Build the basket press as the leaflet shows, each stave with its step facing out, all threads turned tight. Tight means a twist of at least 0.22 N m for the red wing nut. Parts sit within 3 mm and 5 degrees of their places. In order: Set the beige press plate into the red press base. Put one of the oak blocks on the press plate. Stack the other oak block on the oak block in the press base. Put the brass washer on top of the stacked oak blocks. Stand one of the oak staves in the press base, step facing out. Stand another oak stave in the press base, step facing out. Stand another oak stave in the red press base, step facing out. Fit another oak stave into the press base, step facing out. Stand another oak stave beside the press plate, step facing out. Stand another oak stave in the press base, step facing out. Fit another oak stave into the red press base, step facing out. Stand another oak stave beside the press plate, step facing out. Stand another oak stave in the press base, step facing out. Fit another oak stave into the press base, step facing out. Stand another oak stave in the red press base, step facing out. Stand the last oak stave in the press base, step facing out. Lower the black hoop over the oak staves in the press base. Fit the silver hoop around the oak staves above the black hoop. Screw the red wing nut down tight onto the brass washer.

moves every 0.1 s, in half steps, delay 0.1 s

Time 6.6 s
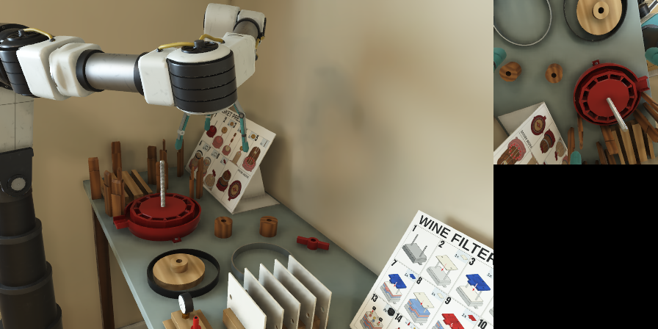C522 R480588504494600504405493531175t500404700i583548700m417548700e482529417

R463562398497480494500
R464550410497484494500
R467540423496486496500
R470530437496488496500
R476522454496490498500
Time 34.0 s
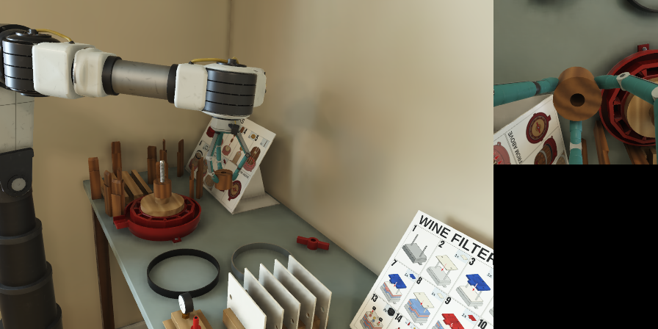C522 R486622536500600500401500516045t500472698i526515699m476514699e491539448

R368424512
R370422512
R369426510
R370434510
R376450510
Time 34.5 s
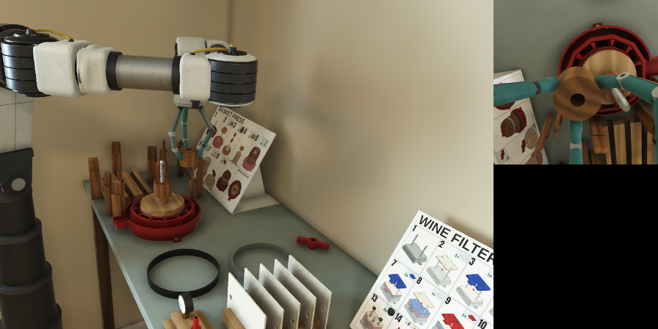C522 R460607538500600500401500516045t500473698i526515699m476515699e492535456

R407484507e497484548
R443514505
R474524500
R490516499
hold
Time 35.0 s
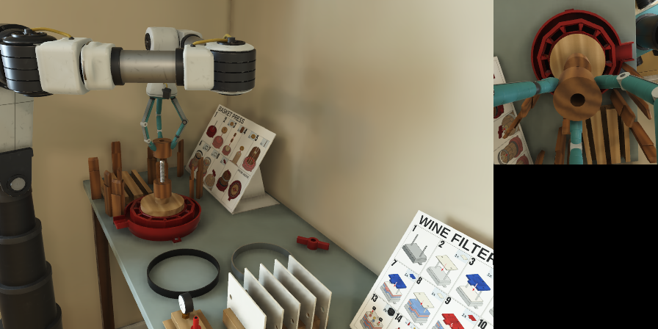C522 R443604540500600500401500516045t500473698i526515699m476515699e491532466

hold
Rt500523494m533483487
hold
R496500500
R496506500
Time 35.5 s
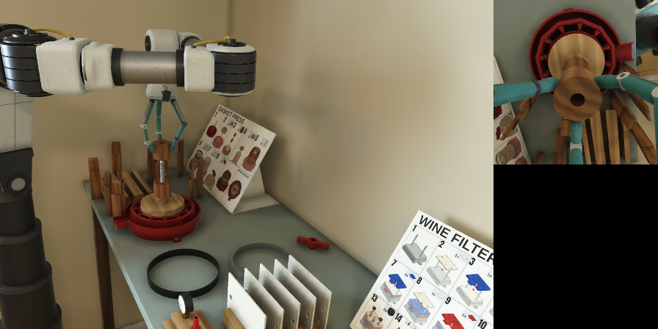C522 R443604540499600500401499516045t500472698i526515699m476515699e492533466

R496510500
R496512500
R496512500
R496512500
R498512500
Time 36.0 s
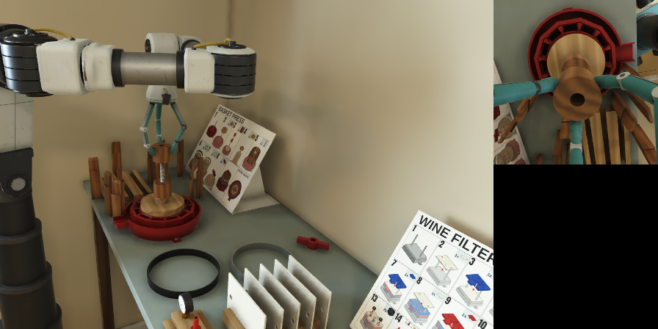C522 R442607540499600500401499516045t500472698i526515699m476515699e492534466

R498512500
R498512500
R496512500
R496508500
R496504500
